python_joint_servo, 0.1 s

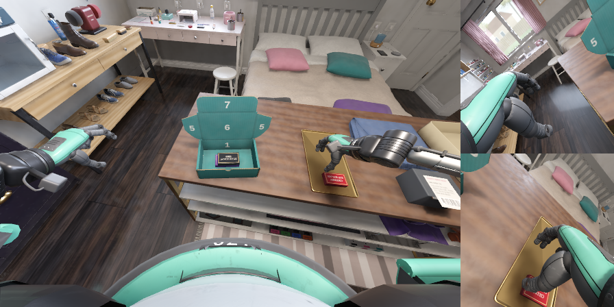R joints 88 92 -111 129 38 -47 63, 389 -316 933, 1 -1 -100, 100 -7 1, 69, tips 15 4 124, 24 89 125, 7 89 125, -10 40 66, -21 39 60. L joints 55 117 -86 135 -34 -11 119, 367 394 1000, 43 -8 -90, -89 16 -43, 72, tips 15 -3 125, 24 -90 125, 6 -90 125, -10 -40 66, -21 -39 60. Torso joints 326. Base. Head 0 52. Camera 83 22 1375, 59 -1 -81, 0 -100 2
right.servo_j([1.537, 1.613, -1.941, 2.254, 0.670, -0.814, 1.100])
right.gripper.move(0.069)
right.move_thumb(0.015, 0.004, 0.124)
right.move_index(0.024, 0.089, 0.125)
right.move_middle(0.007, 0.089, 0.125)
right.move_ring(-0.010, 0.040, 0.066)
right.move_little(-0.021, 0.039, 0.060)
left.servo_j([0.958, 2.046, -1.498, 2.353, -0.598, -0.188, 2.080])
left.gripper.move(0.072)
left.move_thumb(0.015, -0.003, 0.125)
left.move_index(0.024, -0.090, 0.125)
left.move_middle(0.006, -0.090, 0.125)
left.move_ring(-0.010, -0.040, 0.066)
left.move_little(-0.021, -0.039, 0.060)
torso.move(0.326)
base.move(0.000, 0.000, 0.000)
head.move(-0.001, 0.900)

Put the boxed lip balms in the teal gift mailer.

right.servo_j([1.499, 1.743, -1.923, 2.216, 0.729, -0.706, 0.960])
right.move_thumb(0.015, 0.005, 0.124)
right.move_middle(0.007, 0.088, 0.125)
right.move_little(-0.021, 0.040, 0.059)
left.servo_j([0.954, 2.046, -1.494, 2.352, -0.595, -0.188, 2.078])
left.gripper.move(0.071)
